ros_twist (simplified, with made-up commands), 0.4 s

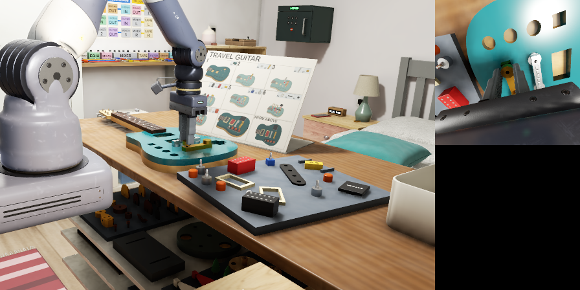R 460 84 71, 0 0 -100, 3 100 0, 22. Base. Camera -177 -810 354, 62 74 -26, 78 -63 4

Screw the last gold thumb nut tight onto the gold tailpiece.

twist: {linear: {x: -0.001, y: 0.000, z: -0.008}, angular: {x: 0.00, y: 0.00, z: 0.00}}
gripper: {position: 0.012}
cmd_vel: {linear: {x: 0.000, y: 0.000}, angular: {z: 0.000}}
